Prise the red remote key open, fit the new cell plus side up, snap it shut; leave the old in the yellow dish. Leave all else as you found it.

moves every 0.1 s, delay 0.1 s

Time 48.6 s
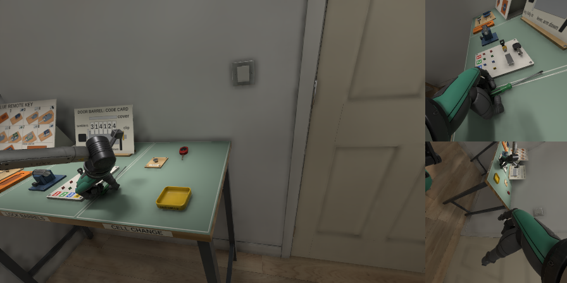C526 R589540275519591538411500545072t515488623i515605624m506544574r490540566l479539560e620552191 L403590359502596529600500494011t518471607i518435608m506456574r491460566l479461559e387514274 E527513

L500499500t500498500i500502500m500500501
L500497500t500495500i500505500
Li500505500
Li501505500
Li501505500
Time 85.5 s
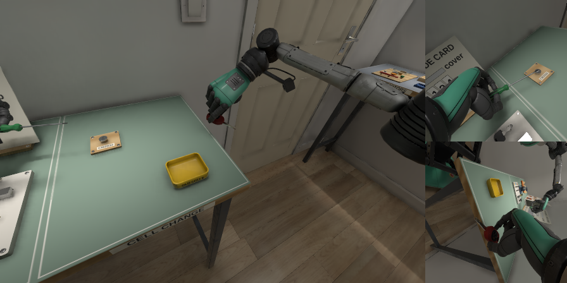C542 R504572352464591521450500413020t516522624i516569625m506545563r490543556l478541551e580533302 L404561319524597504516501401002t518466606i518442608m506456567r490459560l479462555e387497213 E486527

R476514485499477500500 L545508534501510501500
R485514491500483500500 L546509534501510501500e510504544
R492513495500489500500 L546509533501510502500e506515543
R498508498500495500500 L545509533500510502500e506520543
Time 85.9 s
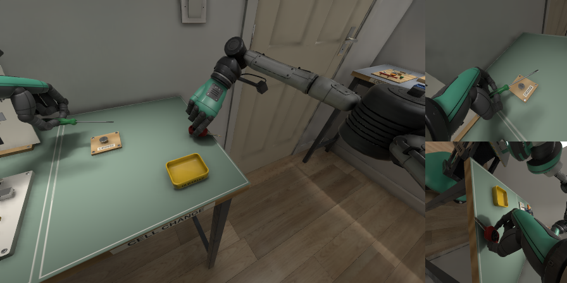C542 R495578346459591509478500402020t516522624i516569625m506545563r490543556l478541551e570536305 L422564333522598501502500400002t518466606i518442608m506456567r490459560l479462555e391497231 E486527

R500502499500498500500 L545507533501510501500e510520543
L545508533501510501500e513523543
L544510533501509502500e517523542
L542514530500508502500e518524538
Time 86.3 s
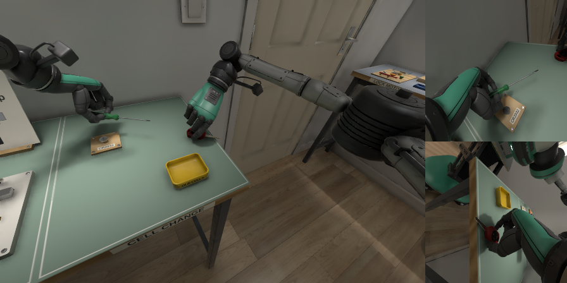C542 R494579346458590508481500402020t516522624i516568625m506545563r490543556l478541551e569536305 L440568346520598498488500401002t518466606i518442608m506456567r490459560l479462555e396506248 E486527

L538520523500507501500e519519532
L529526511e512516522
L519527503e506513511
L509525498501500500500e500512505
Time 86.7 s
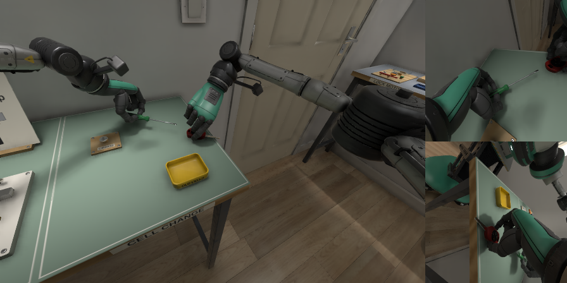C542 R494580346458590508481500402020t516522624i516568625m506545563r490543556l478541551e569536305 L453577353518598495480499402002t518466606i518442608m506456567r490459560l479462555e401514258 E486527

L504517499e499508502
L501509500e499507502
L501504500e500503501
L500504500
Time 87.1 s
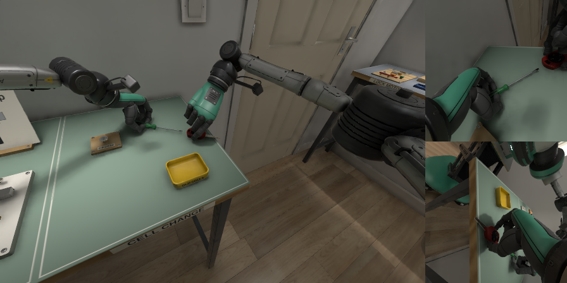C542 R495579346458590508481500402020t516522624i516568625m506545563r490543556l478541551e569536305 L455582353518598497480501402002t518466606i518442608m506456567r490459560l479462555e401516259 E486527

hold
hold
L500502500t500496498i501504498
L500501500t500500501i500501500
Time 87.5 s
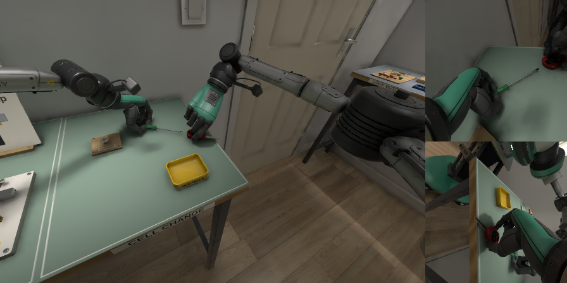C542 R494580346458590508481500402020t516522624i516568625m506545563r490543556l478541551e569536305 L455582354518598497480501402002t518466606i518442608m506456567r490459560l479462555e401516259 E486527

Lt500501500i500499500
L499501500499500500500t500502500i500498500
L497500501499499497500t500503501i500497500
L495499502499498494500t500504501i499497500
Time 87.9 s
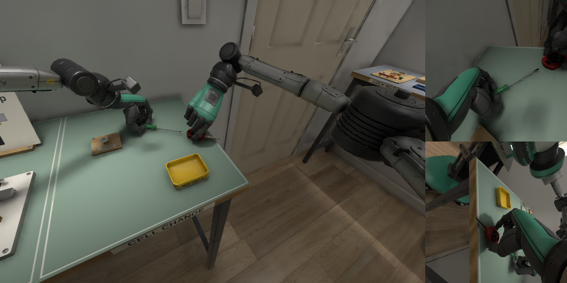C542 R494580346458590508481500402020t516522624i516568625m506545563r490543556l478541551e569536305 L455582353518598496480500402004t518468606i518441608m506456567r490459560l479462555e401517259 E486527

L494498502499497492500t499508500i498491500m500500503r500500502l500500501
L494497502499497492500t499505499i499493500m500500505r500500504l500500503
L496498501499498495500m500500506
Lr500500504l500500503
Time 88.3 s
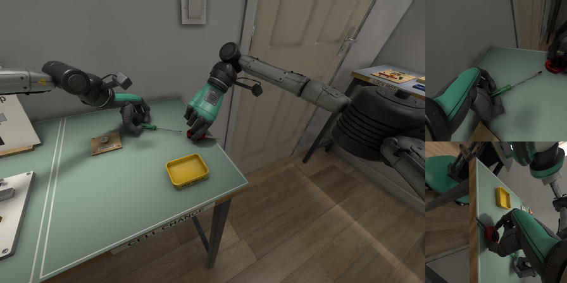C542 R494580346458590508481500402020t516522624i516568625m506545563r490543556l478541551e569536305 L453581354529596496484500401015t517475606i517432608m506456571r490460563l479462557e399519258 E486527

Ll500499502
Lm500500501
Lr500500501
L500502500m500500501l500500501
L500506500
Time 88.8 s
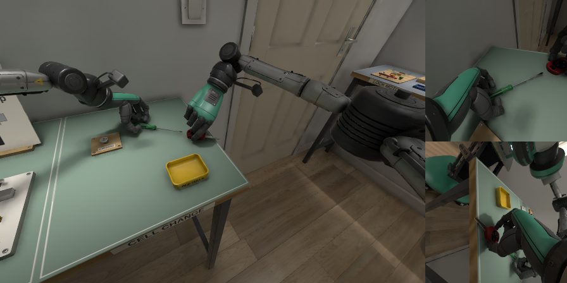C542 R494580346458590508481500402020t516522624i516568625m506545563r490543556l478541551e569536305 L453581354529596496484500401015t517475606i517432608m506456574r490460565l479461559e399519258 E486527

L500508500
hold
L500503500
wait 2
L500500500t501495500i501505500
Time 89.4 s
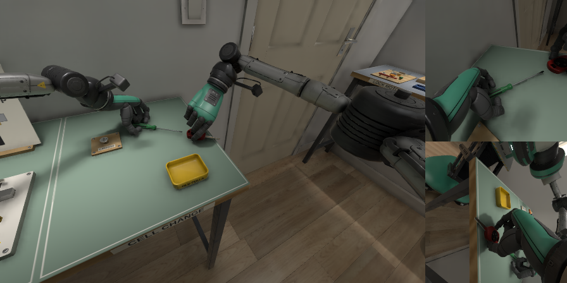C542 R494580346458590508481500402020t516522624i516568625m506545563r490543556l478541551e569536305 L453583354529596496484501401015t517475606i517432608m507456573r490460566l479461560e399520258 E486527

L500497500
Li500505500
Li500505500
Lt500499500i500505500
